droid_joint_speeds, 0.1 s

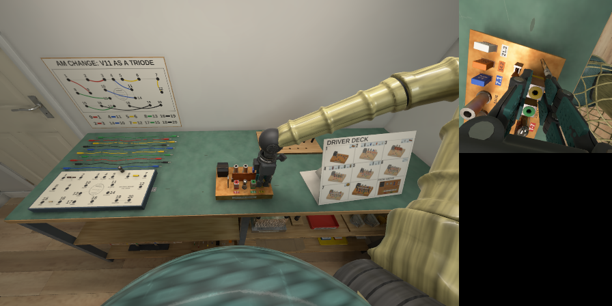R joints 132 50 33 136 -87 -56 -8, 509 -235 94, 0 0 -100, -99 16 0, 21. Torso joints 649. Base. Camera 130 -16 680, 69 -13 -71, -19 -98 0

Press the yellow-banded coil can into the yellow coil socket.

[-0.08, -0.04, -0.03, -0.04, -0.08, 0.07, 0.02, 1.00, -0.001, 0.000, 0.000, 0.00]
